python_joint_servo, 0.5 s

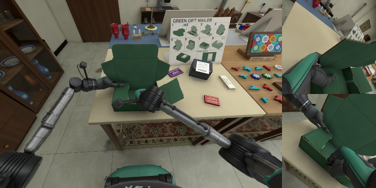R joints 34 25 -53 125 9 -94 53, 418 -16 844, 0 2 -100, 99 13 0, 0, tips 15 39 123, 20 52 125, 4 50 124, -13 48 121, -27 50 109. L joints 29 27 -20 83 91 -57 31, 553 74 866, -22 -95 -22, -94 14 32, 29, tips 18 -30 123, 21 -72 125, 4 -75 125, -12 -96 122, -27 -88 110. Torso joints 236. Base. Head -3 43. Camera 138 -4 1282, 63 -4 -77, -5 -100 1
right.servo_j([0.595, 0.438, -0.923, 2.180, 0.161, -1.643, 0.922])
right.gripper.move(0.000)
right.move_thumb(0.015, 0.039, 0.123)
right.move_index(0.020, 0.052, 0.125)
right.move_middle(0.004, 0.050, 0.124)
right.move_ring(-0.013, 0.048, 0.121)
right.move_little(-0.027, 0.050, 0.109)
left.servo_j([0.514, 0.473, -0.346, 1.456, 1.588, -0.998, 0.537])
left.gripper.move(0.029)
left.move_thumb(0.018, -0.030, 0.123)
left.move_index(0.021, -0.072, 0.125)
left.move_middle(0.004, -0.075, 0.125)
left.move_ring(-0.012, -0.096, 0.122)
left.move_little(-0.027, -0.088, 0.110)
torso.move(0.236)
base.move(0.000, 0.000, 0.000)
head.move(-0.052, 0.752)

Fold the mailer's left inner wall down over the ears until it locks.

right.servo_j([0.590, 0.442, -0.932, 2.172, 0.152, -1.634, 0.923])
right.move_thumb(0.015, 0.069, 0.108)
right.move_index(0.019, 0.029, 0.113)
right.move_middle(0.004, 0.046, 0.121)
right.move_ring(-0.012, 0.044, 0.120)
right.move_little(-0.027, 0.051, 0.109)
left.servo_j([0.439, 0.469, -0.310, 1.508, 1.602, -0.946, 0.412])
left.gripper.move(0.035)
left.move_thumb(0.015, -0.023, 0.124)
left.move_index(0.021, -0.074, 0.126)
left.move_middle(0.004, -0.073, 0.124)
left.move_ring(-0.012, -0.097, 0.122)
left.move_little(-0.028, -0.090, 0.109)
head.move(-0.049, 0.753)
